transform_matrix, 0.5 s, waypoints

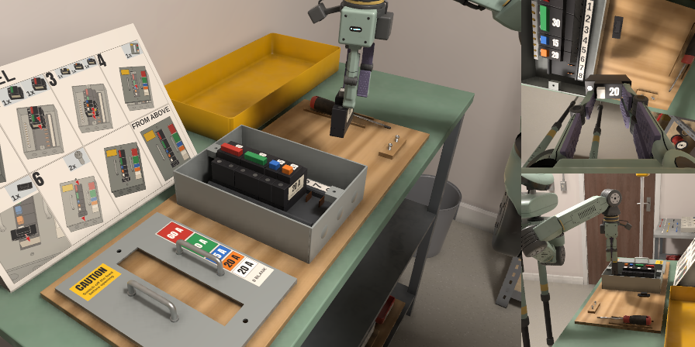R 554 -141 193, 0 0 -100, 16 -99 0, 41. Base. Camera 300 608 548, 42 -71 -56, -86 -50 0
matrix: 0.987 0.163 0.001 0.554 0.163 -0.987 -0.003 -0.141 0.001 0.003 -1.000 0.193; gripper: 0.041
base: 0.000 0.000 0.000

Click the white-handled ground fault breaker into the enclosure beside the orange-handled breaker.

matrix: 0.998 -0.066 0.003 0.556 -0.066 -0.998 0.003 0.000 0.003 -0.003 -1.000 0.186; gripper: 0.032
